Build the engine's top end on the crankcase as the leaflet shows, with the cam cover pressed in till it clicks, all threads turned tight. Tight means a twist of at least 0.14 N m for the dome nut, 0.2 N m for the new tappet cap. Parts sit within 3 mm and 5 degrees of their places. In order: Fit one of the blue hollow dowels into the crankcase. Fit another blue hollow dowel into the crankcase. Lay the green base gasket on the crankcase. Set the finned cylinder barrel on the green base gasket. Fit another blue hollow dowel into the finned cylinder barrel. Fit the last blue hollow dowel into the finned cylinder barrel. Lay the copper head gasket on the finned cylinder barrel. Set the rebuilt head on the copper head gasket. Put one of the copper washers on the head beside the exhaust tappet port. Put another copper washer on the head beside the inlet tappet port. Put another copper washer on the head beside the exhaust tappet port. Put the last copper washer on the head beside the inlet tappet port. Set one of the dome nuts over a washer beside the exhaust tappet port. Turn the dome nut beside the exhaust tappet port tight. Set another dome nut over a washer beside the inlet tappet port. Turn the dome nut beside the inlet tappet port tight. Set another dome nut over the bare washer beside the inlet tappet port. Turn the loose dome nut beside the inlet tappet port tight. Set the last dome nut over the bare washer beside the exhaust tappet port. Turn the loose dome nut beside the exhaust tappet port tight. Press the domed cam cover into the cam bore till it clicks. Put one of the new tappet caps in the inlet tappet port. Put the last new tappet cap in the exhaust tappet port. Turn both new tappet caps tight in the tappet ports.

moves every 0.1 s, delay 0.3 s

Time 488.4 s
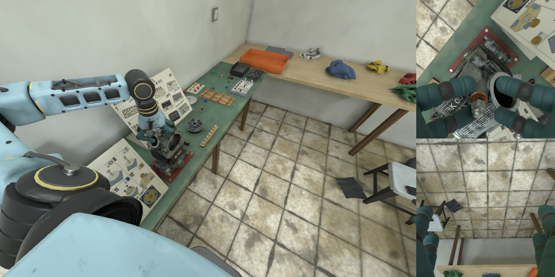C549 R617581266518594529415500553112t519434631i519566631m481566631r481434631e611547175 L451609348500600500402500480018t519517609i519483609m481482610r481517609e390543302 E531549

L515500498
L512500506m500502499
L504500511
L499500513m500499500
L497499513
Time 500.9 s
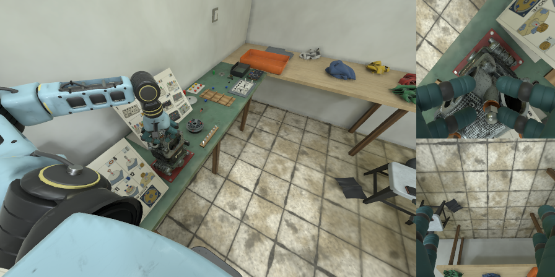C549 R617581266518594529415500553112t519434631i519566631m481566631r481434631e611547176 L455610348500600501402500480018t519517609i519483609m481483609r481519610e392546306 E531549

L500499484
L502500484
L508500490
L515500498m500504499
L512500506m500502499
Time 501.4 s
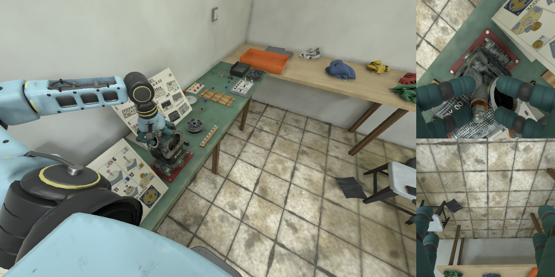C549 R617581266518594529415500553112t519434631i519566631m481566631r481434631e610547175 L451610346500600501402501480018t519517609i519483609m481480610r481517609e389541301 E531549

L504500511m500501500
L499500513m500499500
L498499513r500499500
L496500509r500498499
L493500503
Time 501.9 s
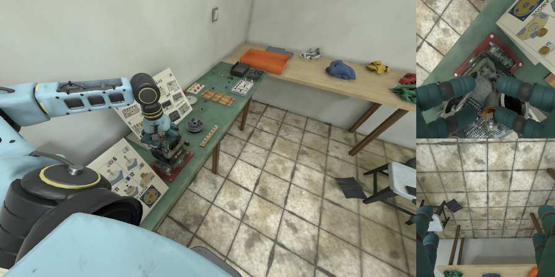C549 R617581266518594529415500553112t519434631i519566631m481566631r481434631e611547176 L455610345500600500402500480018t519517609i519483609m481484609r481518609e391545305 E531549

L492500499
L495499497
hold
hold
hold
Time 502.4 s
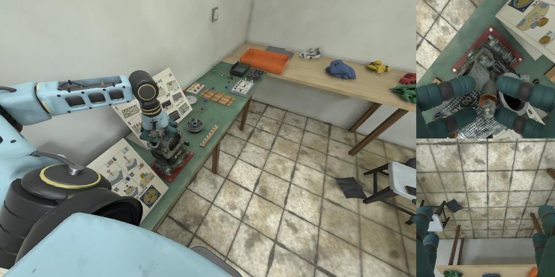C549 R617581266518594529415500553112t519434631i519566631m481566631r481434631e611547175 L453610349500600500402501480018t519517609i519483609m481483609r481517609e391544304 E531549

L495500499
L491499498499500500500
L493499493
L499499489
L502500485
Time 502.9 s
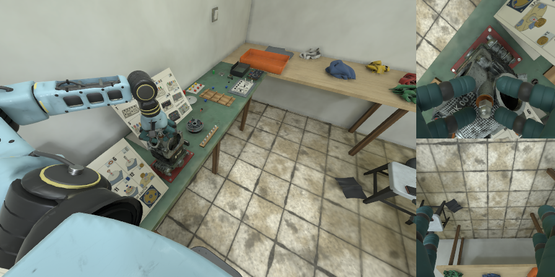C549 R617581266518594529415500553112t519434631i519566631m481566631r481434631e611547175 L452610349500600501402500480018t519517609i519483609m481483609r481517609e391544304 E531549

L502500484m500503499
L508499489
L515499497m500504498
L513500506
L504501512m500501500
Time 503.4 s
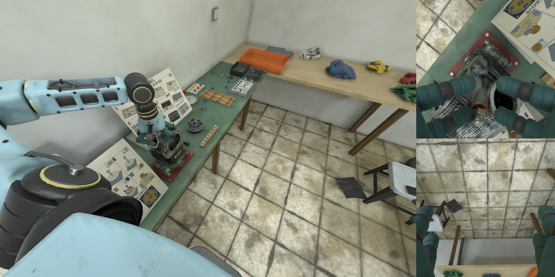C549 R617581266518594529415500553112t519434631i519566631m481566631r481434631e610547175 L451610345500600500402500480018t519517609i519483609m481480610r481517609e389540301 E531549

L499500514m500499500
L497499513r500499500
L491500508
L484500500r500497499
L487499492
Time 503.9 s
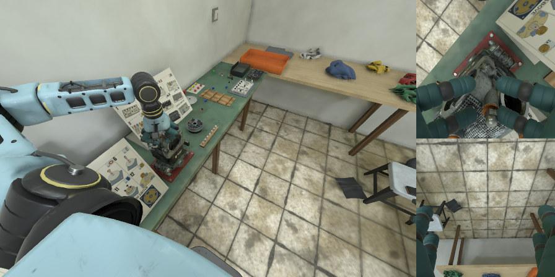C549 R617581266518594529415500553112t519434631i519566631m481566631r481434631e611547176 L455610347500600500402500480018t519517609i519483609m481484609r481519610e392545306 E531549

L494499487r500499500
L500499485
L502500484m500503500
L509499490m500504499
L515499498
